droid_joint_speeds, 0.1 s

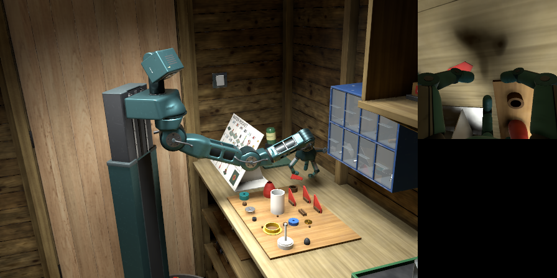R joints -30 61 52 41 -86 131, 560 389 857, -7 15 -99, -6 -99 -14, 52, tips 0 -35 139, 29 17 139, -29 17 139. Torso joints 511. Base. Camera 756 -1326 1627, -35 88 -32, 94 35 -5

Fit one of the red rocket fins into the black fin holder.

[-0.37, -0.12, 0.23, -0.76, 0.25, 0.85, 0.65, 0.000, 0.000, 0.000, 0.000, 0.000, 0.000, 0.000, 0.000, 0.000, 0.001, 0.000, 0.000, 0.00]
